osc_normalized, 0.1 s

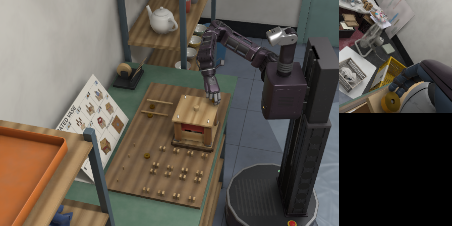R 353 30 190, 0 0 -100, -26 97 0, 33, tips 12 17 105, 20 62 105, 5 62 106, -8 34 55, -18 33 49. Base. Camera 491 1536 1468, 3 -74 -67, -100 -1 -4

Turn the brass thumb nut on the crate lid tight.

[0.001, 0.003, 0.003, 0.003, -0.004, 0.147, 0.63, 0.003, 0.034, 0.000, 0.000, -0.035, 0.000, 0.000, -0.019, 0.000, 0.000, 0.000, 0.000, 0.000, 0.000, 0.000, 0.000, 0.000, 0.000]
